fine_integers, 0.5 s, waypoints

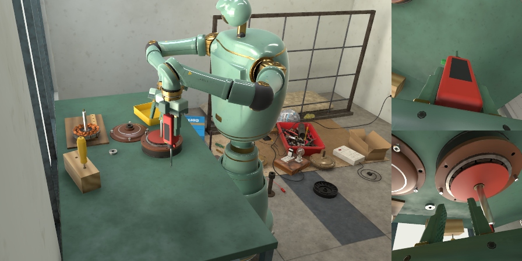R 453 -28 122, 42 39 -82, -69 72 -1, 35. L 519 320 245, 1 0 -100, -40 92 0, 42. Base. Camera 931 1362 842, -39 -79 -47, -91 42 4
45292,-2796,12176,-9555,23746,2933,3462,51884,31961,24453,-6446,30694,-17,4185,0,0,0

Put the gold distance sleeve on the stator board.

42703,1398,12788,-9669,23789,2984,3462,51891,31984,24547,-6444,30687,-17,3162,2,1,0
